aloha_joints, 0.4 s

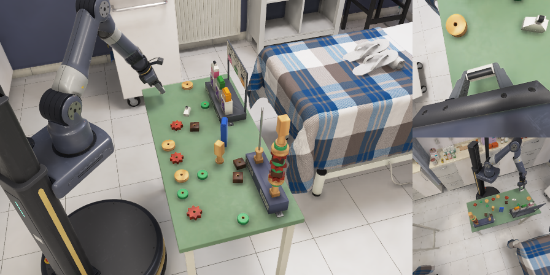R joints -9 54 91 -51 24 91, 580 10 825, 36 -26 -90, -60 -80 0, 50. Torso joints 527. Base. Camera -528 -1029 1934, 59 42 -69, 55 -83 -4
[-0.153, 0.946, 1.589, -0.888, 0.415, 1.583, 0.46, 0.527, 0.000, 0.000, 0.000]

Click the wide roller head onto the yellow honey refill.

[0.049, 0.861, 1.565, -0.687, 0.415, 1.208, 0.37, 0.527, 0.000, 0.000, 0.000]
